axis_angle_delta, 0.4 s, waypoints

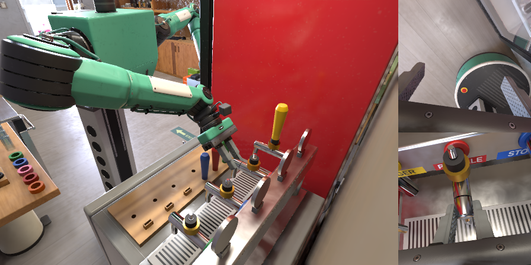R 646 -178 1015, 68 -17 -71, -24 -97 0, 23. L 245 481 832, 1 -1 -100, 48 -88 1, 110. Base. Camera 780 -648 1431, -39 74 -55, 88 47 -1

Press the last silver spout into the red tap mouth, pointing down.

right position: 0.9 -0.2 0.1; gripper: 0.0
left position: -0.1 0.0 0.0
base: 0.0 0.0 0.0
